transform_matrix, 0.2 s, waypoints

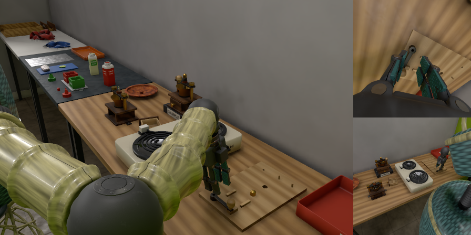R 588 -507 86, 17 -12 -98, 98 9 16, 36. Base. Camera 22 -1004 667, 57 69 -44, 77 -64 -1
matrix: -0.068 0.983 0.171 0.588 0.989 0.089 -0.122 -0.507 -0.135 0.160 -0.978 0.086; gripper: 0.036
base: 0.000 0.000 0.000

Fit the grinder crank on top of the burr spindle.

matrix: 0.094 0.996 0.011 0.591 0.996 -0.094 -0.001 -0.497 0.000 0.011 -1.000 0.068
base: 0.001 0.000 -0.001
